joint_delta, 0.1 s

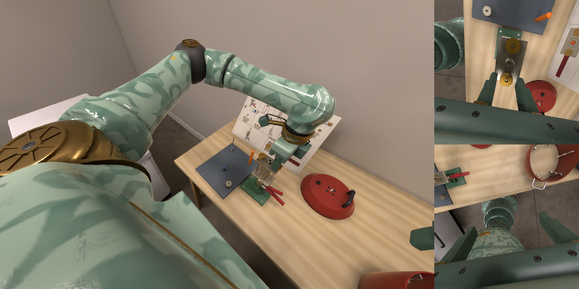R joints 145 42 -105 129 161 -101 111, 306 -149 429, 0 0 -100, 0 -100 0, 110. L joints 102 30 -100 107 122 -98 13, 441 104 240, 1 0 -100, 100 -5 1, 33. Torso joints 348. Base. Camera 118 56 622, 47 47 -75, 71 -70 0

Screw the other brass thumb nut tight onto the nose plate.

L541490451499507549773500 B500500500
